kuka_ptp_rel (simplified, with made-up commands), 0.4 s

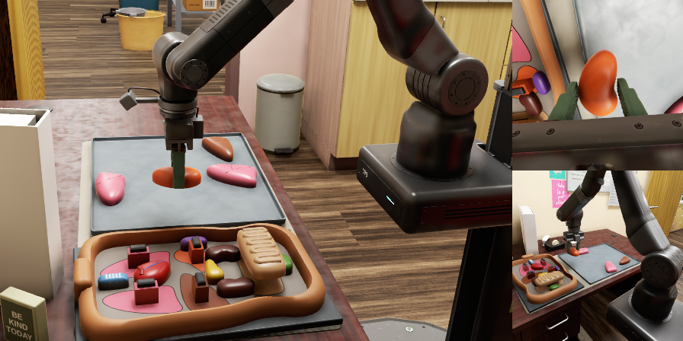R joints -7 47 84 0 49 12, 584 0 863, 0 0 -100, -9 -100 0, 51. Torso joints 451. Camera 750 1120 1401, -25 -87 -42, -97 25 5

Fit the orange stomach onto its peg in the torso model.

PTP_REL {A1 -4.73, A2 -0.06, A3 0.25, A4 -0.22, A5 -0.14, A6 -32.87}
GRIP(40.6)
